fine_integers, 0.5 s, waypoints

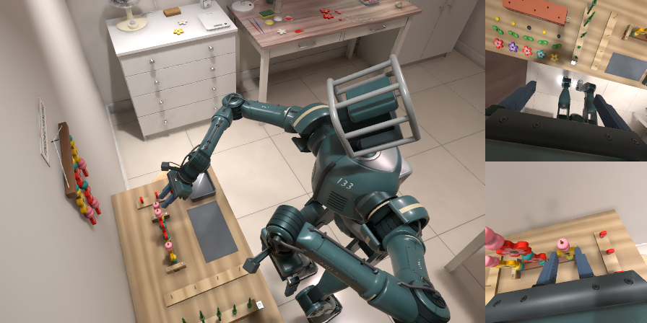R 607 -260 143, 71 -1 -70, -2 -100 -1, 31. L 416 207 369, 0 0 -100, 0 -100 0, 110. Base. Camera 633 484 1165, -27 -59 -76, -91 40 0
60717,-26037,14258,28991,-318,12084,3115,41558,20655,36864,-31405,-31,27,11000,0,0,0

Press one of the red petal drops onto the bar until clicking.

56406,-37719,6927,29002,-343,12042,3115,41598,20636,36841,-31401,-32,27,11000,-21,11,1
